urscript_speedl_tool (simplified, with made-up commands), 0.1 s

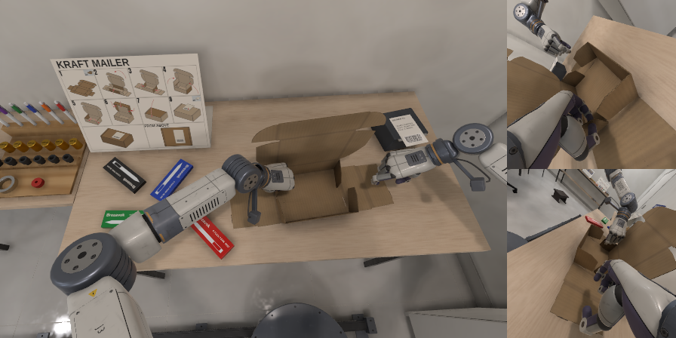R 377 660 298, -10 99 -1, -99 -10 -9, 34, tips 15 13 109, 15 80 110, 6 44 74, -10 41 66, -22 39 59. L 63 696 301, -3 97 25, -99 0 -12, 0, tips 18 -36 106, 20 -49 106, 6 -45 63, -10 -43 56, -22 -42 51. Base. Camera 728, -1 88 47, 100 2 0

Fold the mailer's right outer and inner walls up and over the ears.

right: speedl(in_tool([-0.010, -0.047, 0.140, -0.05, 0.01, -0.05]), a=5)
right: rq_move(166)
right: set_thumb([0.000, 0.000, 0.000])
right: set_index([0.000, 0.000, 0.000])
right: set_middle([0.000, 0.000, 0.000])
right: set_ring([0.000, 0.000, 0.000])
right: set_little([0.000, 0.000, 0.000])
left: speedl(in_tool([0.000, 0.000, 0.000, 0.00, 0.00, 0.00]), a=5)
left: rq_move(255)
left: set_thumb([0.000, 0.000, 0.000])
left: set_index([0.000, 0.000, 0.000])
left: set_middle([0.000, 0.000, 0.000])
left: set_ring([0.000, 0.000, 0.000])
left: set_little([0.000, 0.000, 0.000])
set_base([0.000, 0.000, 0.00])
